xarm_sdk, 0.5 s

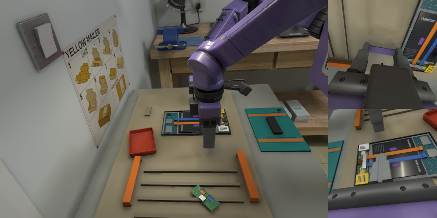R 489 -29 50, -1 89 -45, 100 1 1, 0. L 487 111 55, 0 0 -100, 1 -100 1, 55. Base. Camera 522 568 449, 14 -83 -55, -99 -10 -10
right.set_servo_cartesian([489.3, -28.5, 49.9, 179.3, -63.0, 91.4])
right.set_gripper_position(0)
left.set_servo_cartesian([487.5, 111.0, 55.5, 179.7, -0.1, 0.8])
left.set_gripper_position(495)
base.move(0.0, 0.0, 0.0)

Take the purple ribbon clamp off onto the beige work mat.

right.set_servo_cartesian([480.9, -28.8, 47.3, 179.8, -63.0, 91.2])
left.set_servo_cartesian([476.7, 150.2, 25.9, 180.0, -0.1, 0.5])
left.set_gripper_position(405)
